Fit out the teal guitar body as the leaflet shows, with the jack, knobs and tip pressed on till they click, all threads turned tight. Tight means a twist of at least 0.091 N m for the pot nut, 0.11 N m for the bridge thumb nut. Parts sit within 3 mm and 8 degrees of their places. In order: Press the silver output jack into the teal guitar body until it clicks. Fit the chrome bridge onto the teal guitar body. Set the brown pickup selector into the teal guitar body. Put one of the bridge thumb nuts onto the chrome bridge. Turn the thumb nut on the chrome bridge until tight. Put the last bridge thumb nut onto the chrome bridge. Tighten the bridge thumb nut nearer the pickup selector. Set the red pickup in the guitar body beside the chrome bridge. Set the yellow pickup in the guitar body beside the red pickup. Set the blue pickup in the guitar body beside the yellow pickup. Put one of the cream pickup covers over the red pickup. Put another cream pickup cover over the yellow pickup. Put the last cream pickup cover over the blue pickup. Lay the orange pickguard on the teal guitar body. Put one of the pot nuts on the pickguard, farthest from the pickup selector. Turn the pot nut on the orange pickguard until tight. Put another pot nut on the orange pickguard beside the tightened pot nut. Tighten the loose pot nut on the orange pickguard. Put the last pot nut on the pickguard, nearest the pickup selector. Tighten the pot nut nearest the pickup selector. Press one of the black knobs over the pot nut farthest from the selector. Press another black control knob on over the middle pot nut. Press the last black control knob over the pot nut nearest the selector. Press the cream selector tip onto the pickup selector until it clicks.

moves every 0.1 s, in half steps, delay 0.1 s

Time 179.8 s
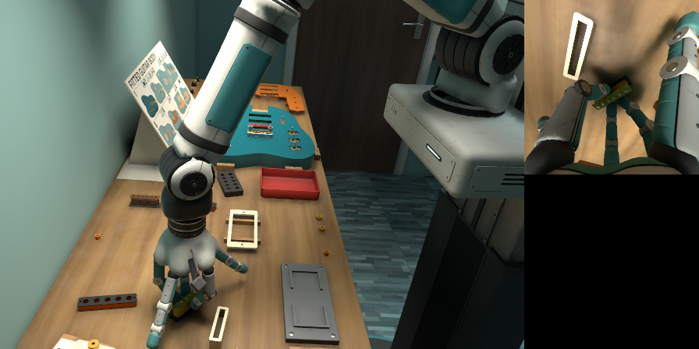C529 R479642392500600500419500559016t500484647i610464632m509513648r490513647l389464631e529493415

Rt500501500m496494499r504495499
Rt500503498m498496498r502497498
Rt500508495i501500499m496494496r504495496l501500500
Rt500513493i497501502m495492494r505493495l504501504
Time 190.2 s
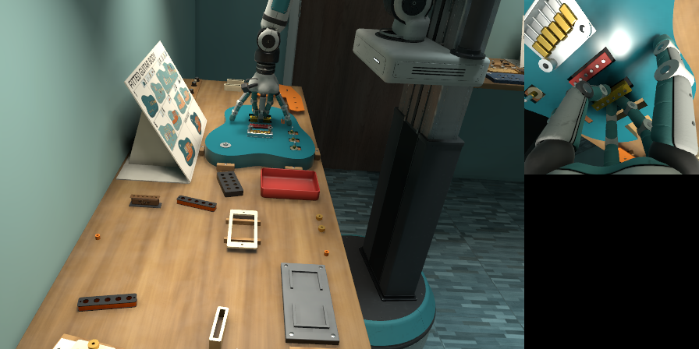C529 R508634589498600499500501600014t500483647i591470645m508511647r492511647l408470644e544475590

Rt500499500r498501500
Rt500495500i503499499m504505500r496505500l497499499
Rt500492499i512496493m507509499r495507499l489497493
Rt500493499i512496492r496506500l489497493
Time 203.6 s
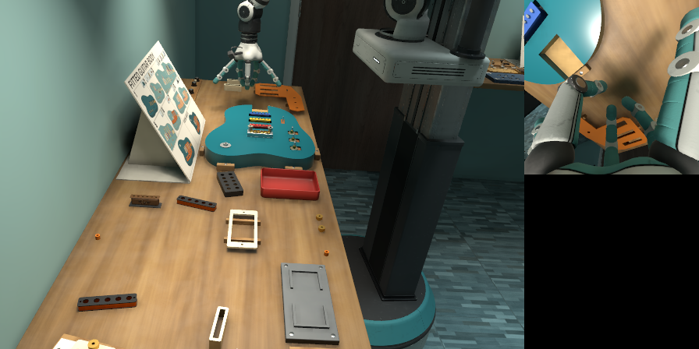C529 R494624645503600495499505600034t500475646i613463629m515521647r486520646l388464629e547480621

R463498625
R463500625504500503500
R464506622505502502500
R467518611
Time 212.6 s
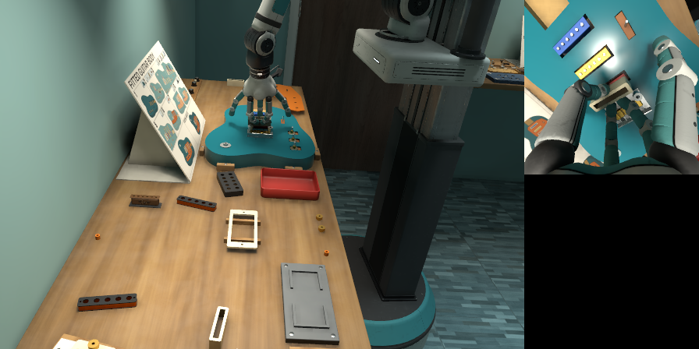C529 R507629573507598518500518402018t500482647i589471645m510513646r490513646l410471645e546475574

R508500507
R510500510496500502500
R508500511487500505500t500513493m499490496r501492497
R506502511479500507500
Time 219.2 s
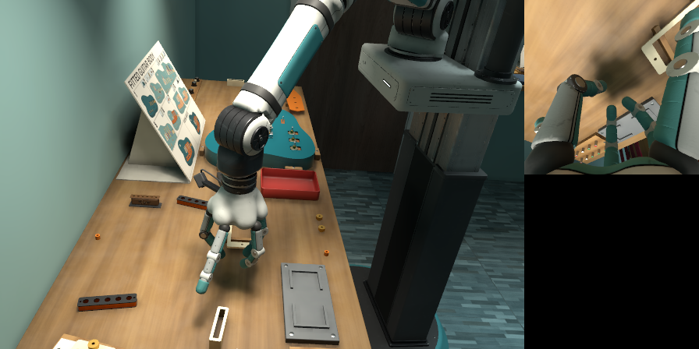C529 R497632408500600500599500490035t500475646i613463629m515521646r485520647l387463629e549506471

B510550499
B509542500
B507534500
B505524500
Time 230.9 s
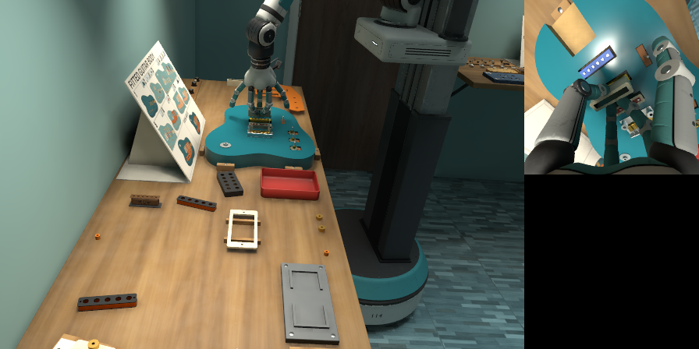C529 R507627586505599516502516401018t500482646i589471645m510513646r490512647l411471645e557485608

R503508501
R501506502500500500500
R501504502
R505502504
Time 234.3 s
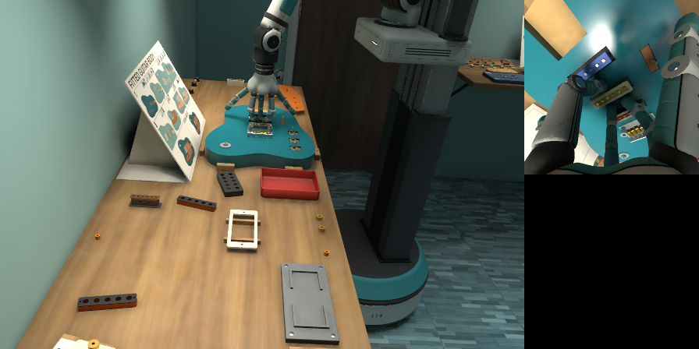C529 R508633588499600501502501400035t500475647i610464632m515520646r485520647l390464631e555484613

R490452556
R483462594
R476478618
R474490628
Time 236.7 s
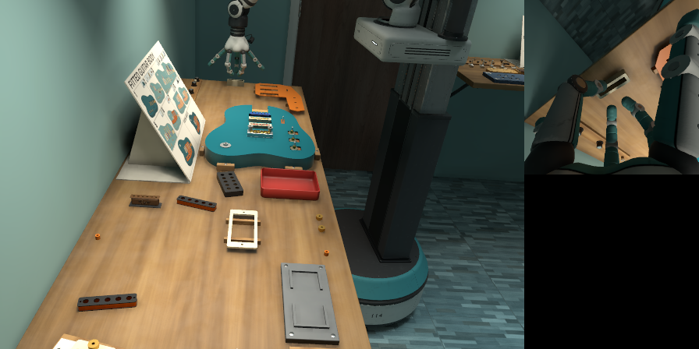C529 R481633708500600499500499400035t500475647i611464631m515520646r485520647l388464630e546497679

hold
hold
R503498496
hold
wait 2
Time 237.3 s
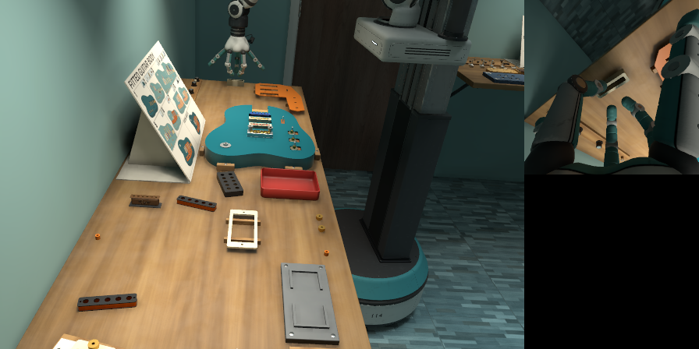C529 R481633708500600500500500400035t500475647i611464631m515520646r485520647l388464630e546497679

R502508499
R502522499
R502532499
R503532501501500502500
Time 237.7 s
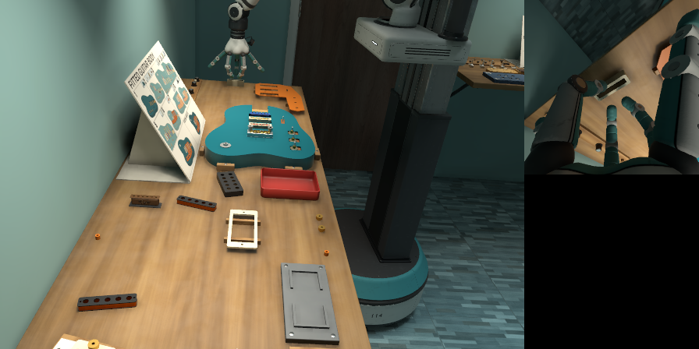C529 R481636708500600500500500400035t500475647i611464631m515520646r485520647l388464630e545499679

R503526501
R503518501
hold
R502500499
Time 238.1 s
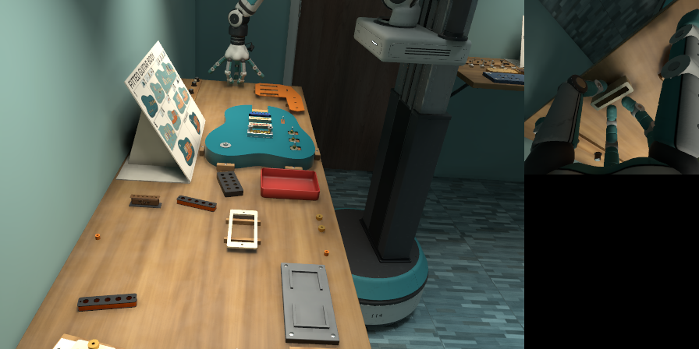C529 R481641708500600500500500400035t500475647i611464631m515520646r485520647l388464630e543503680

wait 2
Rt500502500m499499500r501498500
Rt500505500m497496500r503496500
Rt500505500r503496500
Rt500505500m497496500r503495500
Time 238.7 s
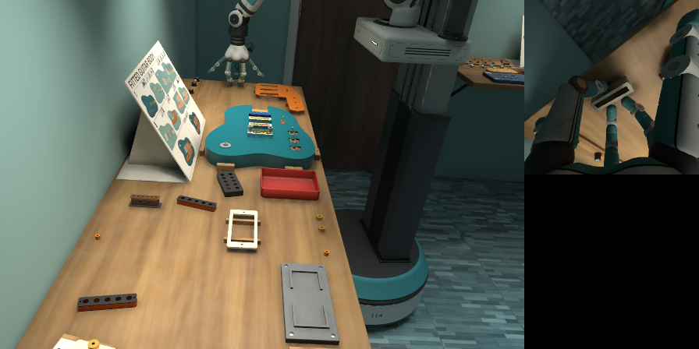C529 R481642708500600500500500400031t500477647i611464631m514519647r486519647l388464630e543503680

Rt500505500m497496500r503495500
Rt500505500m497496500r503495500
Rt500501500m497496500r501499500
Rt500504498i501500499m498498498r502497498
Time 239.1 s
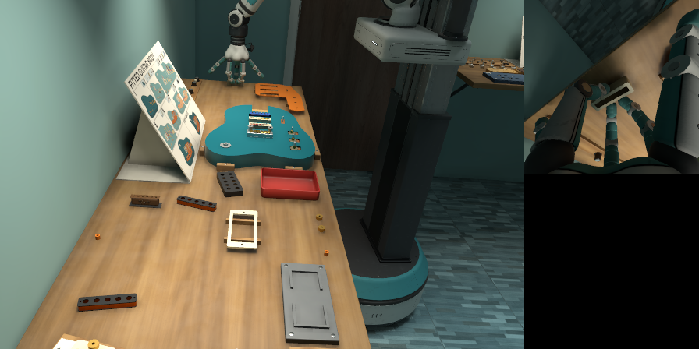C529 R481641708499600500500500400021t500482648i611464631m511515647r489515648l388464630e543503680

Rt500508495i499500501m496495496r505494495l504501503
Rt500512493i496501504m495492494r506491494l506502505
R502496499i493502505l506502505
R502490499t500511494i493503506l506502505
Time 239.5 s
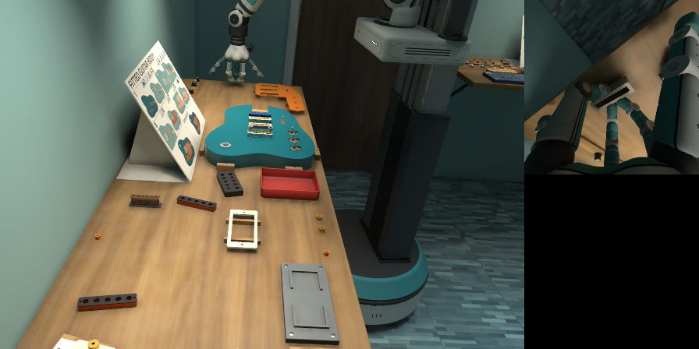C529 R481642708500600500500500400018t500483646i608465633m509514646r491514646l392465633e543503680

R502478499i494502505r504491495l506502505
R503456496i494502504m497492496l506502504
R503434489i496501503l506502504
R512422459l507502504
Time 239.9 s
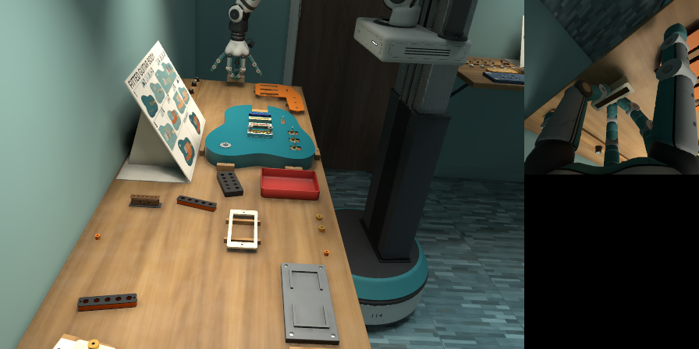C529 R481633707499600500500500400018t500483646i600468640m509514646r491514646l400468639e546497678

R521422427i497501502l507502504
R527444396i499500500r503490495l507502504
R531470378l507502504
R532488371i499500501m498492496
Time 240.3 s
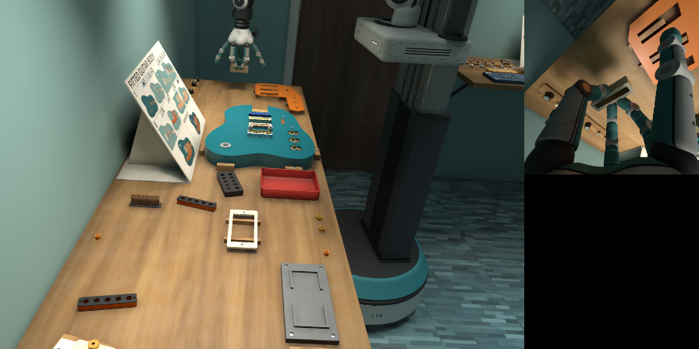C529 R486622687499600500500500400018t500483646i598468641m509514646r491514646l408470644e551482667

R533496373i496502503
R533498373499498498500i496502502
R535500372i501500499
R535498372i501500499
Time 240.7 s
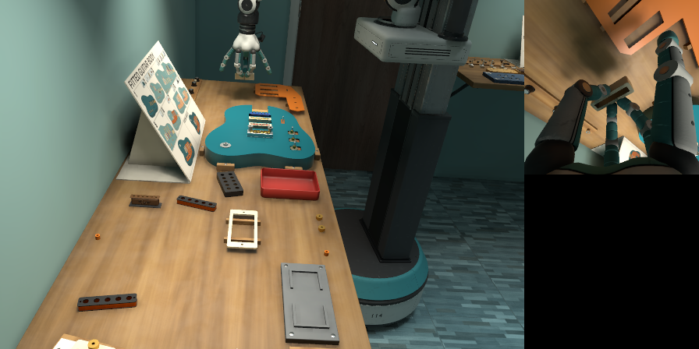C529 R493621660500600501501501400018t500483646i595469643m509514646r491514646l411471645e553476653

R533498373i498501501
R533498373
R534500374
R534500374i497501501r503490495
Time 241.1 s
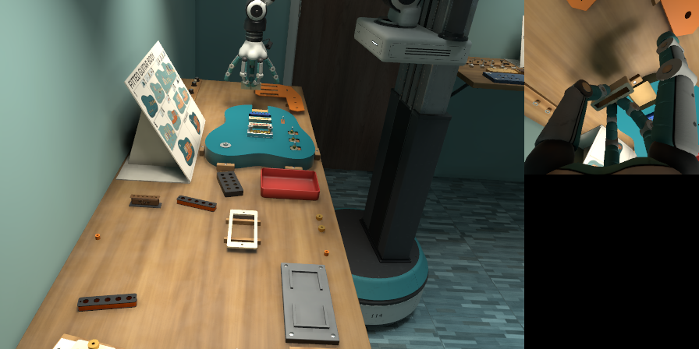C529 R499621636500600501501501400018t500483646i594470643m509514646r491514646l411471645e555474642

R532500375
R531504382i497500501m499492496r502490495
R529508395
R520514423
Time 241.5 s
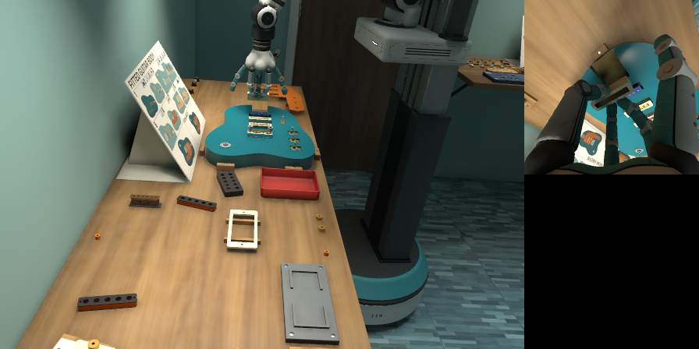C529 R506622607500600501501501400018t500483646i590470644m509513646r490513646l411471645e559474625

R513516452
R506510481
R503502496
hold
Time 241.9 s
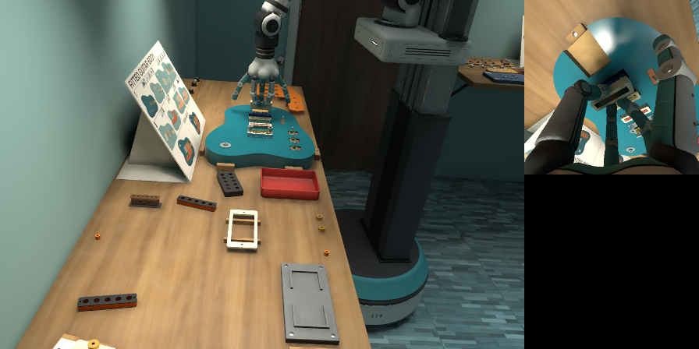C529 R508625600500600501501501400018t500483646i590470645m509513645r490513646l411471645e558476621

hold
R502498504500498500500
R501498502
R501502497508500498500i499501501m500492497r501490496
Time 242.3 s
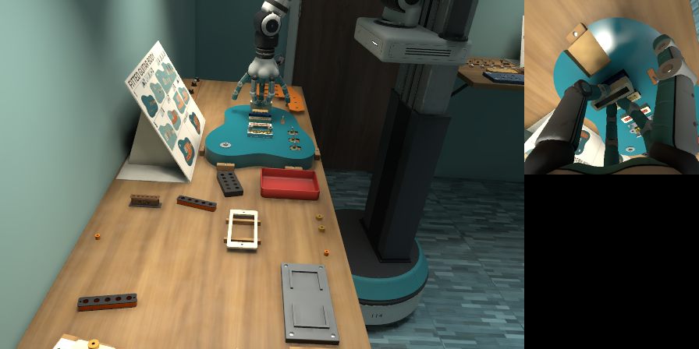C529 R508625600500600501502501400018t500483646i590470645m509513645r490513646l411471645e558476621

R499506494516500496500
R496508493519500497500
R496508493520500496500
R497506495520500496500
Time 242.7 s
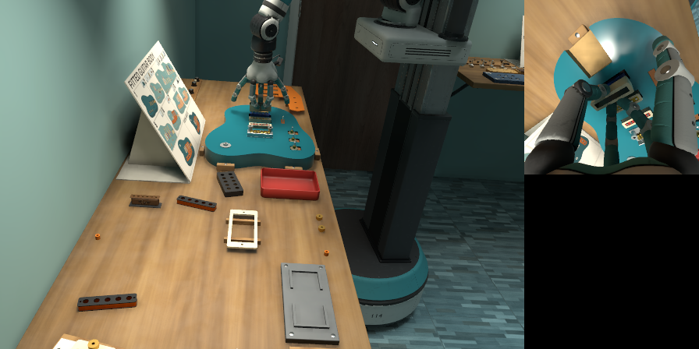C529 R507627599503599513502513401018t500483646i589471645m510513646r490513646l411471645e557480616

R498508496512500498500
R500508500504500500500
R504508503
R504504503
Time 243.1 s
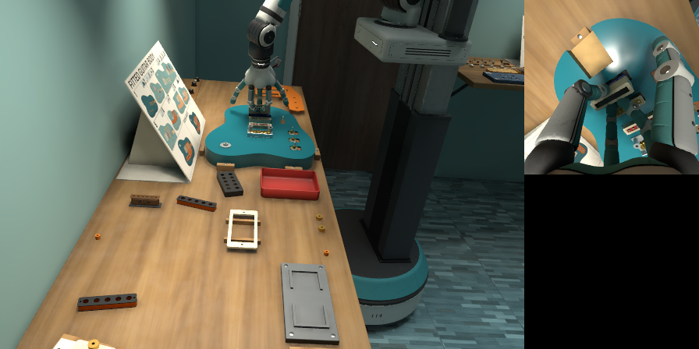C529 R507629599504598519502519402018t500483646i589471645m510513646r490513646l411471645e556483614

R505502504
R507500508
R508498510498500501500
R508498511489500504500
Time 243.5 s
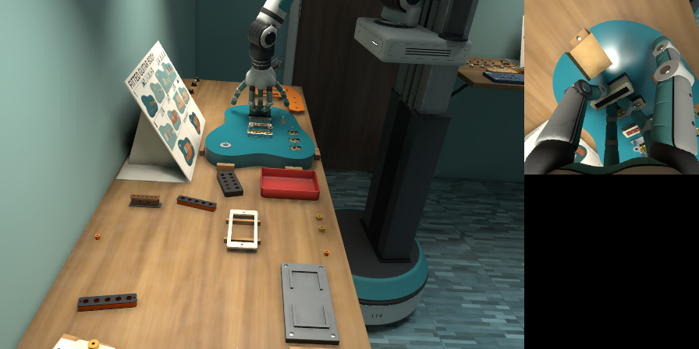C529 R507629599504598519502519402018t500483646i589471645m510513646r490513646l411471645e555483614

R508502510481500508500
R506504511477500508500
R503504510477500508500
R501504506t500512493m501492497
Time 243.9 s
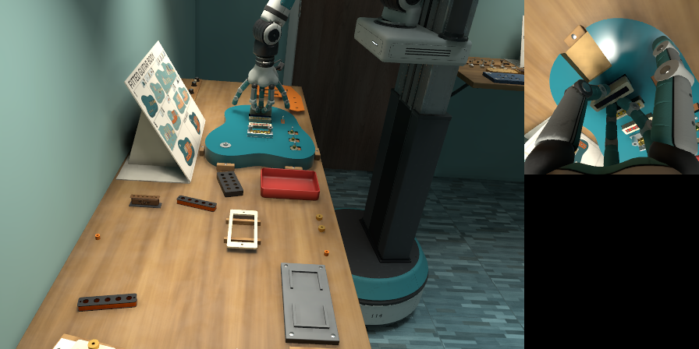C529 R508630600499600506501506400018t500483646i589471645m510513646r490513646l411471645e556480618

R500506500495500503500
R499508498
R501510502
R502510504
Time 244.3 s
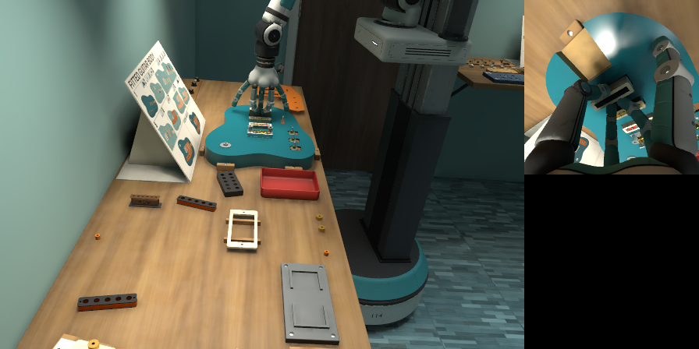C529 R508632600497600502501502400018t500483646i589471645m510513646r490513646l411471645e555480619

R502508504
R501506502
hold
hold
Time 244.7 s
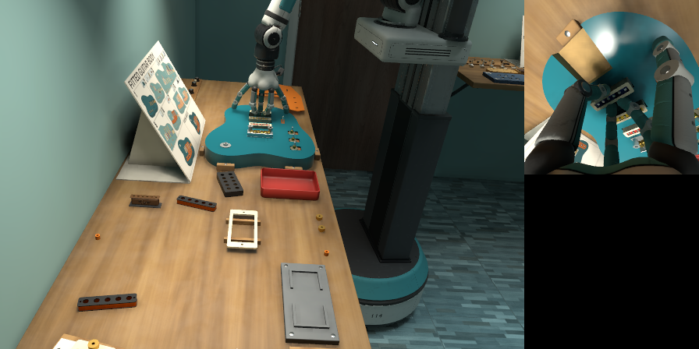C529 R508634600498600502501502400018t500483646i589471645m510513646r490513646l411471645e554482619

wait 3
R502498504
R503498505
hold
hold
Rt500511494m500494498r502492496
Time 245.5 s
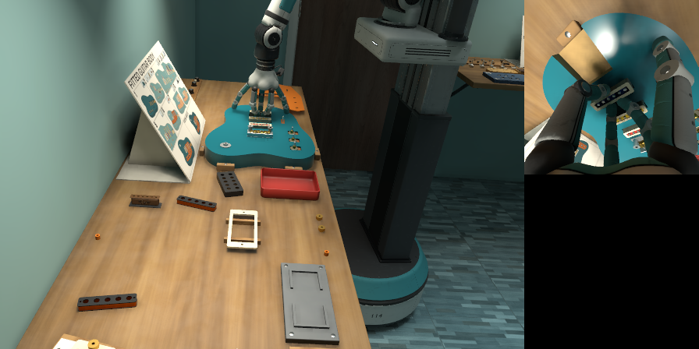C529 R508634601497600502501502400018t500483646i589471645m510513646r490513646l411471645e554482619

Rt500505497m501497499r500496498
Rt500499500m501500500r499500500
Rr499500500
Rm501501500r499500500
Rt500500499r499501500
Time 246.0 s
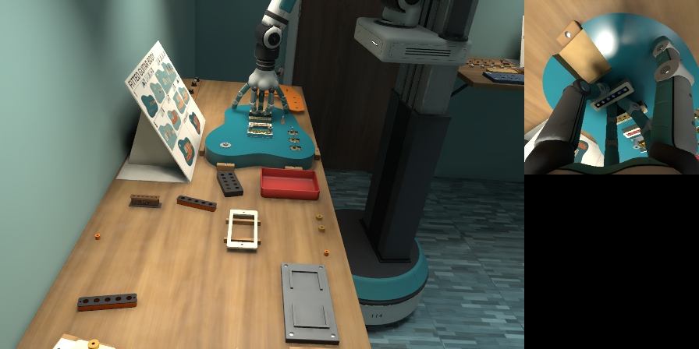C529 R508634601497600502501502400021t500481647i589471645m510514646r490514647l411471645e554482619

Rt500498500m502502500r498502500
R501498502t500496500m503503500r497503500
Rt500497500
Ri507498496r498502500l493498496
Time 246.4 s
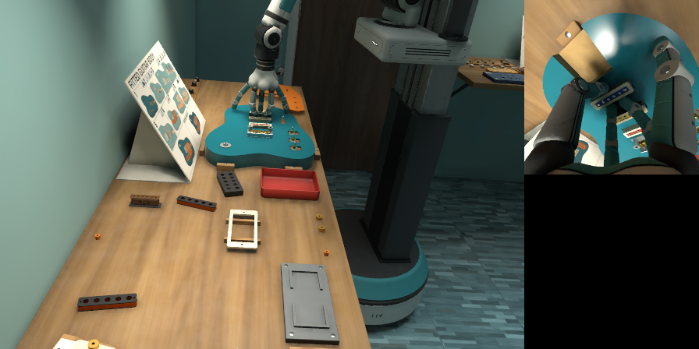C529 R508634601497600502501502400028t500477646i589471645m513517646r487517647l411471645e554482619

Ri513496492l487496492
R501486502i518494488l484495490
R501468502i515495490m500501500r500501500l487496491
R502458504i511496492l490497492
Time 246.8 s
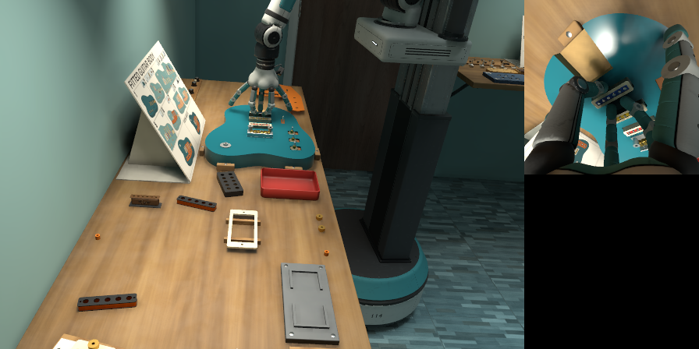C529 R507631601497600502501502400030t500477646i606466635m513518646r487518647l396466636e556480620

R504460503i506498495l492497494
R501472502i503499497
Rl497499497
R501496502
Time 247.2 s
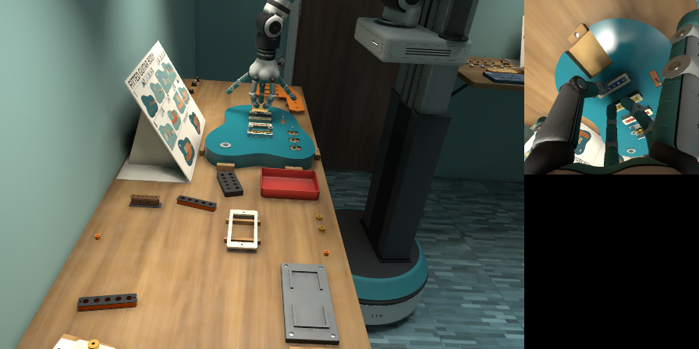C529 R508625601497600502501502400030t500477646i611464631m513519646r487519647l388463630e559476621

Ri503499497l499500499
hold
Rt500494502m503504502r497504502
Rt500476506m514519506r486519506
Rt500458506m528538506r472538505
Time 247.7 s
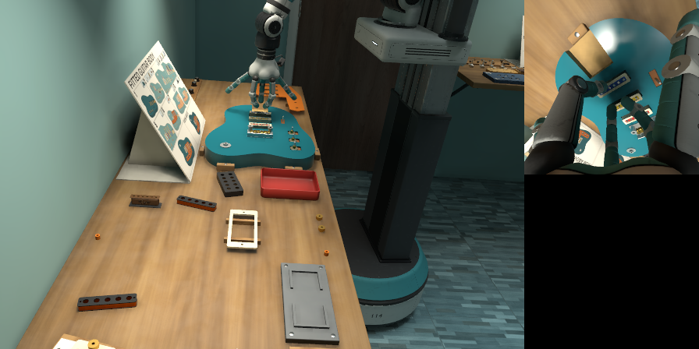C529 R508625601497600502501502400036t500473648i612464630m515521647r485521648l387463629e559476621

Rt500446499m533546499r467546499
Rt500457494m526536494r473536494
Rt500475494
hold
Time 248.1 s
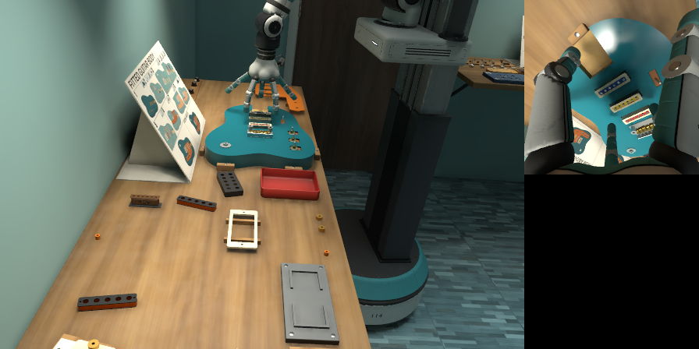C529 R508625601497600502501502400152t500415648i612464630m549567649r451568649l387463629e559476621

hold
hold
R505498518500504500500t500502500i501500499r500501500
R508498539500510500500t500509500m498497500r503497500
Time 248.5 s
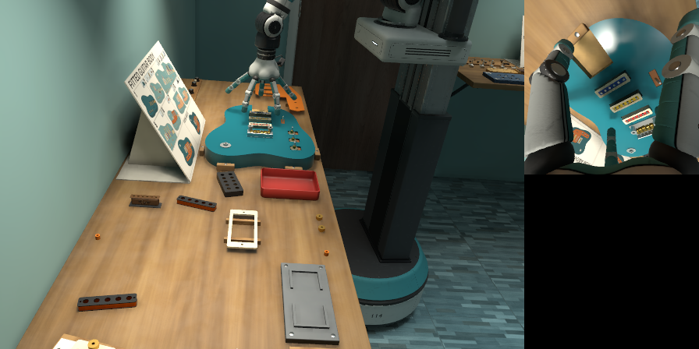C529 R508625602498600502500502400159t500411647i612464630m552572647r447572647l387463629e559476621

R510498560500530500500t500512500m496494500r505494500
R511498574498550501500t500511500m494492500r506492500
R512498580498566501500t500507499m494492499r506492499
R514498579498574501500t500505499i502499498m494492499r506492499
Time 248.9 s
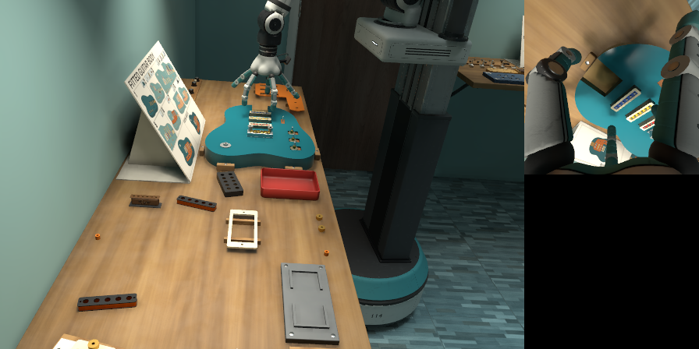C529 R509625614498600502474501403142t500424647i611464631m547565647r453565647l387463629e558474627

R514498575498576501500t500504500m494491500r506492500
R511498569498576501500t500505500m494491500r506492500
R510498565498578501500t500506500m493491500r506491500
R512498564500578500500t500507500m493491500r507491500
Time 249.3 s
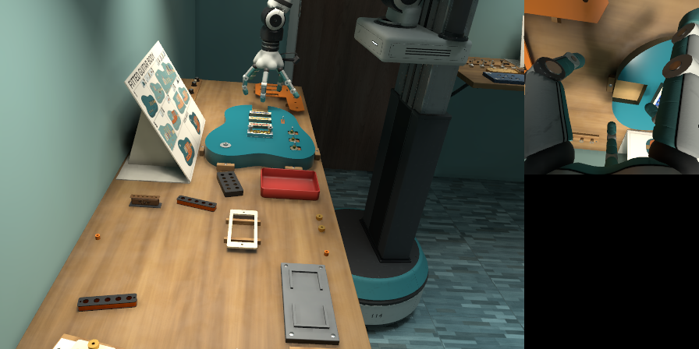C529 R512625631498600501421499438118t500431647i612464630m538552646r461553647l387463629e558472637

R511498562500576500500t500507500m493491500r507491500
R510498560498576501500t500508500m493491500r507491500
R509498559498576501500t500508500m493491500r507490500
R509498559500576500500t500508500m493490499r507490500
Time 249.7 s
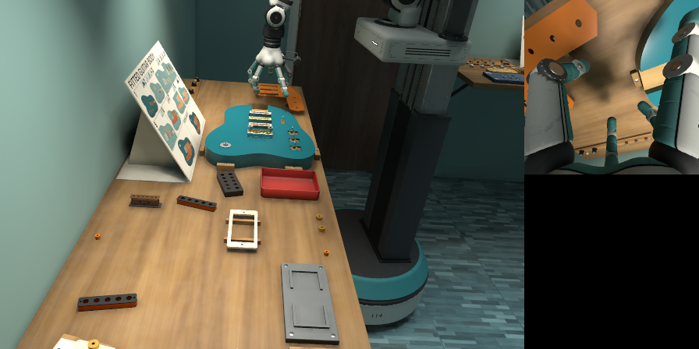C529 R514625642498600501401499483096t500439647i612464630m531543646r469544647l387463629e559471643

R509498559500576500500t500508500m493490495r507490496
R510498560500578500500t500509500m493490491r507490491
R510498560498578501500t500510500m494491489r506491488
R510500560498576501500t500511497m495492491r506492490
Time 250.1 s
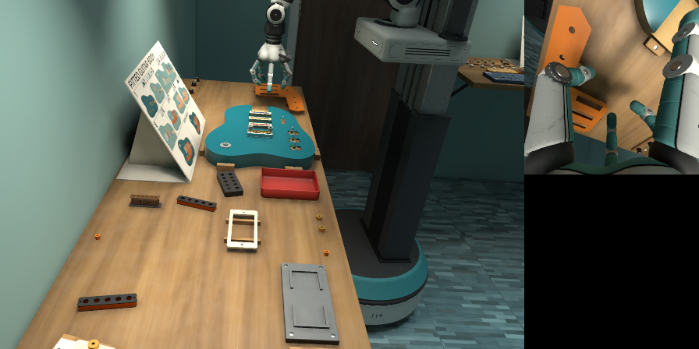C529 R515625654499600501408499540068t500450647i612464630m522530640r478531640l387463629e559470650

R510500563500576500500t500511493m498497495r502497495
R511500567500576500500t500511489m498497498r503497498
R513502570500578500500t500510489m498497499r502497499
R513506573500576500500t500509494m499499500r500499500
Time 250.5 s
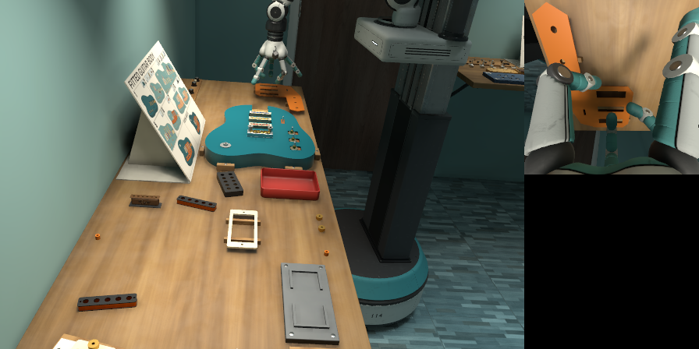C529 R517626668499600500444499583049t500465638i612464630m518525633r482525633l387463629e560471658

R512512571500568500500t500504499i499500500m496495497r502496497l502501502
R511520567500560500500t500497502i501500499m499499500r501499500l500500501
R508526548500544500500t500498499r501499500
R505526527502528499500t500502498
